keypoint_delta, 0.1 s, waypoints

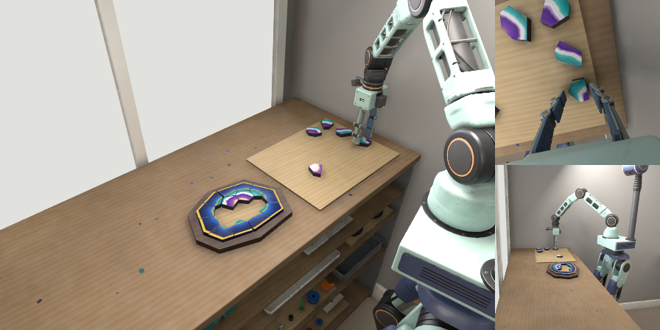R 397 709 1098, 0 100 -1, 77 1 64, 57. Base. Camera 754, -1 61 80, 100 1 0

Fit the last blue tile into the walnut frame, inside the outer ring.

R500504500501500500501500499 B500500500
